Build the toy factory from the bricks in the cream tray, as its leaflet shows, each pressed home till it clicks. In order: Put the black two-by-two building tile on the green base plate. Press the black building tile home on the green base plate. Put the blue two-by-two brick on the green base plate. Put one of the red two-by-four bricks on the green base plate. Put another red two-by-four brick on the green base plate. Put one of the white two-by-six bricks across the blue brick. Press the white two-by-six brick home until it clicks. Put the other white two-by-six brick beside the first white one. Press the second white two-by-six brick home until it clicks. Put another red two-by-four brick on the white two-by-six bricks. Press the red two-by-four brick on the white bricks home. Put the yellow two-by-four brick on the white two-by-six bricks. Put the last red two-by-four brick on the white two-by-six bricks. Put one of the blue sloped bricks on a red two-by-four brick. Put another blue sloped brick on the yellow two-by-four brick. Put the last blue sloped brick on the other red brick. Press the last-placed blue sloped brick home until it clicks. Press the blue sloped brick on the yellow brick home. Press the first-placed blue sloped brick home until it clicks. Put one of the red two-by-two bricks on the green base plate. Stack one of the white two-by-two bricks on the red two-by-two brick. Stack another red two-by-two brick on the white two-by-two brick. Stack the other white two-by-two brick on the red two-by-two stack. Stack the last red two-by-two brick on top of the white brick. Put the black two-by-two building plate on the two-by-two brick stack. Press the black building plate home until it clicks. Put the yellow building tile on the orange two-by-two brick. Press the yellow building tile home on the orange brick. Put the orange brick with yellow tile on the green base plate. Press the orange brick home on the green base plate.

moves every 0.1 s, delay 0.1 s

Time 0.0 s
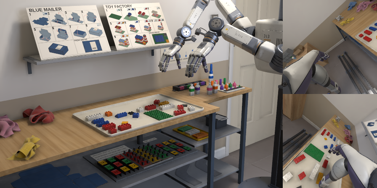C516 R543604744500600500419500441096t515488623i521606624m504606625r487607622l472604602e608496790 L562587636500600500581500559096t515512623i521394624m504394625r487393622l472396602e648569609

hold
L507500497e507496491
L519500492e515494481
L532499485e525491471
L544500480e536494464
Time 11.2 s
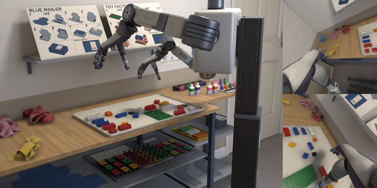C516 R508613728500600500409500541096t515488623i521606624m504606625r487607622l472604602e595608748 L463568589500600500591500459096t515512623i521394624m504394625r487393622l472396602e531530511

B531554430
B527554431
B523551434
B518548438
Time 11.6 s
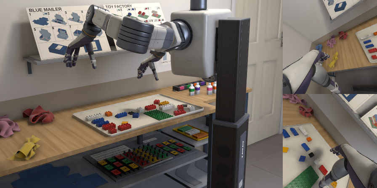C516 R508612727500600500420500559096t515488623i521606624m504606625r487607622l472604602e597608729 L434568601500600500581500441096t515512623i521394624m504394625r487393622l472396602e485530510

B513544443
B511541446
B509537451
B506532456
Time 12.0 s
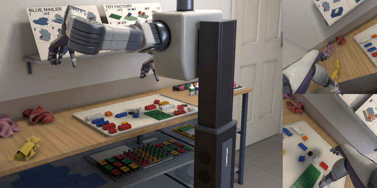C516 R511612724500600500430500572096t515488623i521606624m504606625r487607622l472604602e599608712 L418568612500600500570500429096t515512623i521394624m504394625r487393622l472396602e452530514

B504528460
B503524465
B502520471
B501516477
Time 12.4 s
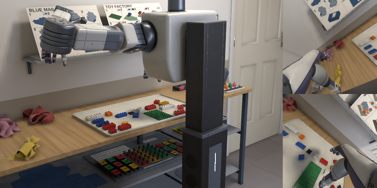C516 R514612722500600500439500579096t515488623i521606624m504606625r487607622l472604602e601608700 L409568620500600500562500421096t515512623i521394624m504394625r487393622l472396602e434530519

B500512482
B500508487
B500504494
hold
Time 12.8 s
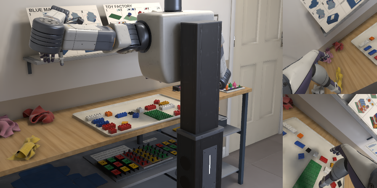C516 R516612720500600500442500581096t515488623i521606624m504606625r487607622l472604602e601608695 L407568623500600500559500419096t515512623i521394624m504394625r487393622l472396602e427530521

hold
hold
Ri499500500m500493500r500499500
Ri497500500m500467494r500480501l501492504
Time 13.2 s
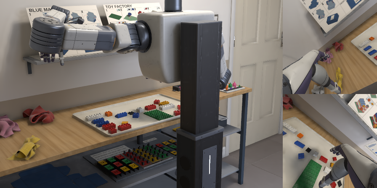C516 R516613721500600500442500581096t515488623i521606624m504605625r487606622l472604602e601608695 L407568623500600500559500419096t515512623i521394624m504394625r487393622l472396602e427530521

Ri495500500m501445473r501448487l503463506
Ri495500500m502450457r502438457l507439486
Rm502474461r502460447l506448460
Rm501492479l504475456
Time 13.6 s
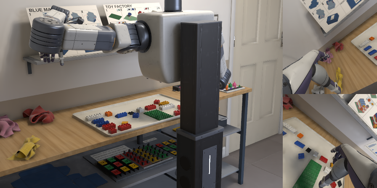C516 R516612721500600500442500581072t515488623i515605624m506545585r489541582l478542589e601608695 L407568623500600500559500419096t515512623i521394624m504394625r487393622l472396602e427530521

Rr501499488l500497475
Rm500499495r500500498l501500492
Rt500503501i500494502m500500496r500500497l500500495
R507498506500502500500t500512501i500483498l500500496
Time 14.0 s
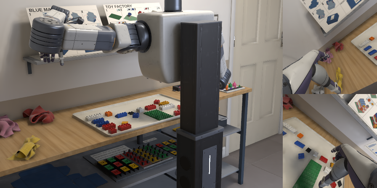C516 R516613721500600500442500581070t515488623i515604624m506543575r490540568l479539562e601608695 L407568623500600500559500419096t515512623i521394624m504394625r487393622l472396602e427530521

R516495513500505500500t500511501i500484498
R527496522500508500500t500511500i500489493
R536498530500512500500t500509495i501488484
R541500534500515500500t500511489i501489486
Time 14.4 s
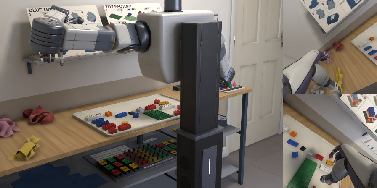C516 R526611729500600500452500587044t515504624i515582617m506543574r490540566l478539560e609605694 L407568623500600500559500419096t515512623i521394624m504394625r487393622l472396602e427530521

R542500535500516500500t500512483i500497492
R542502535500517500500t500510487i500498498
R542506535500518499500t500505498i501495498m500500499r500500499l501500499
R540514534500518499500t499497502i500499499m501500500r500500499l501500500
